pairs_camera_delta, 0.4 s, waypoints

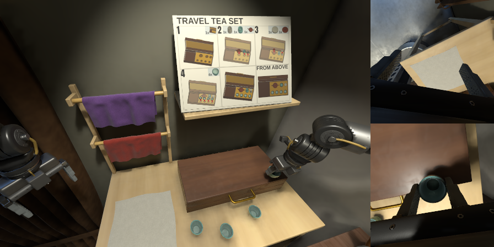R 396 211 614, -6 63 77, 97 -13 18, 47. L -406 214 421, 0 82 58, 45 -52 73, 110. Base. Head -14 35. Camera 680, 0 -81 -58

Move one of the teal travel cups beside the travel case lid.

R: position x=+3 y=+76 z=-39 rotation rx=-6.6 ry=+0.7 rz=-1.0 grip=-2 | L: position x=+0 y=+0 z=+0 rotation rx=+0.0 ry=-0.1 rz=+0.1
